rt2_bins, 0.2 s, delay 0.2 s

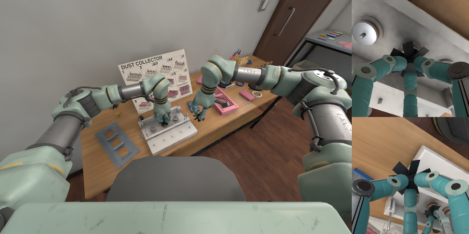R 479 -122 130, -3 6 -100, -49 87 7, 11, tips 0 -12 145, 13 7 146, -12 7 146. L 498 67 60, 0 0 -100, 100 -1 0, 11, tips 0 14 145, 12 -7 146, -12 -7 145. Base. Head 0 52. Camera 102 -1 593, 61 0 -79, 0 -100 0

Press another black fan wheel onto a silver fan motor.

0 128 128 128 128 128 128 255 128 128 128 128 128 128 128 128 128 128 128 128 128 128 128 255 128 128 128 128 128 128 128 128 128 128 128 128 128 128
